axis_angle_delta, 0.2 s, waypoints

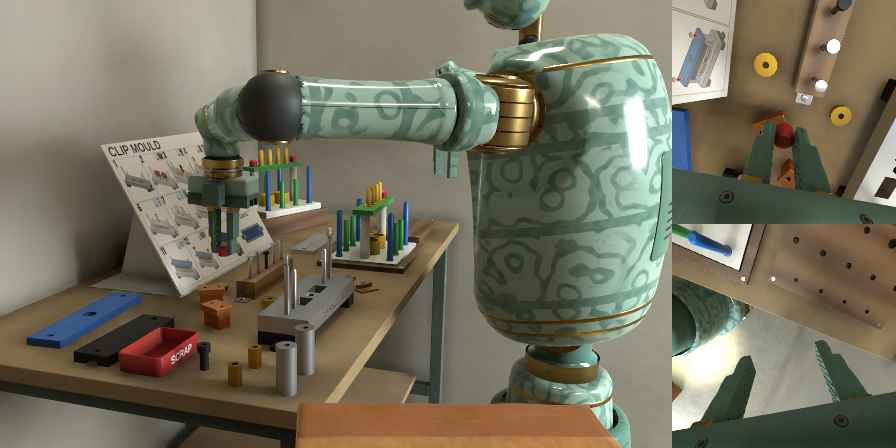R 349 -349 992, 0 0 -100, 71 -70 0, 60. L 523 284 921, 1 0 -100, -99 -17 -1, 18. Base. Camera -177 1209 1198, 45 -87 -20, -88 -47 1

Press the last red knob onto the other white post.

right position: 0.0 0.0 0.0
left position: -2.9 -9.6 1.7; rotation: -0.82 0.57 0.05 0.9; gripper: 0.0
base: 0.0 0.0 0.0
